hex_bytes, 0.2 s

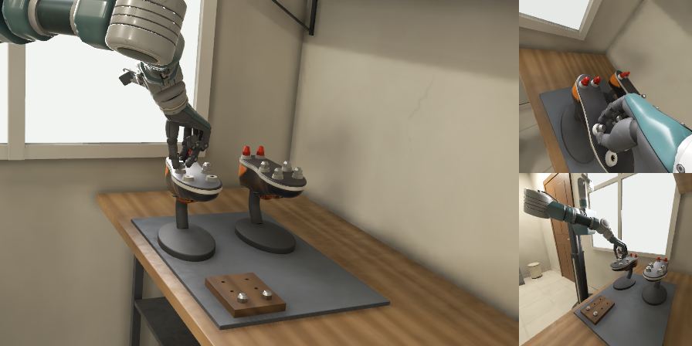R -135 329 1326, -1 100 0, 54 0 84, 15, tips 15 32 125, 24 61 126, 6 62 125, -10 40 66, -21 39 59. Base. Camera 533, 2 25 97, 100 -10 0

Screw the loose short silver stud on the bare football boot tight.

8057FE806800803886FFF7FE7D180280281A7F78007D9800800800800800800800800800800
